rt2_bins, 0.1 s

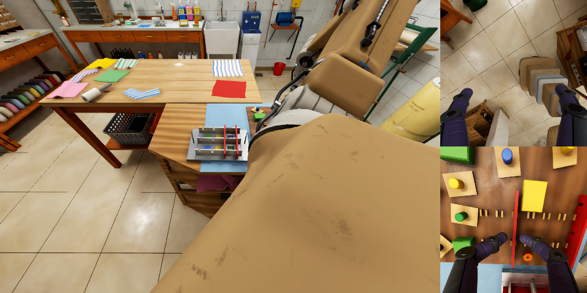R 59 -695 103, 0 1 -100, -51 86 1, 18, tips 0 -18 145, 0 17 146. L 330 335 340, 0 0 -100, 0 -100 0, 126, tips 0 75 146, 0 -74 147. Base. Head -60 50. Camera 53 -69 565, 32 -55 -77, -87 -50 0

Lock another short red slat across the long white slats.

0 128 128 127 128 128 128 218 128 128 128 128 128 128 128 128 128 128 128 128 0 128 128 128 128 128 128 128 128 128 128 128
